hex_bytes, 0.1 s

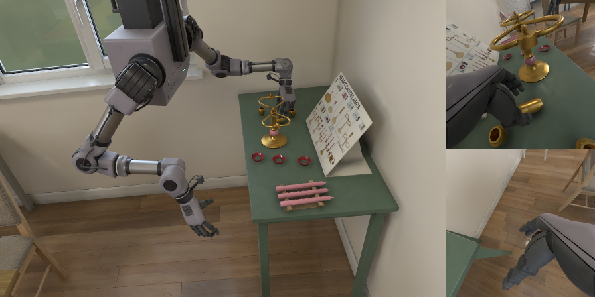R -136 963 821, 48 75 45, 5 48 -87, 96, tips 15 -12 123, 26 105 124, 5 106 125, -16 106 122, -40 102 103. L 189 970 1479, -26 97 -5, -20 0 98, 48, tips 14 -15 124, 23 -78 125, 5 -78 125, -11 -40 66, -27 -38 59. Base. Camera 1033, -6 62 78, 99 10 0

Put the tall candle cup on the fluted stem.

8008008008008008000008008008008008008008008008008008008008008008007E57FF86F8008008007F9800800800800800800800800800800800800800800800800800800
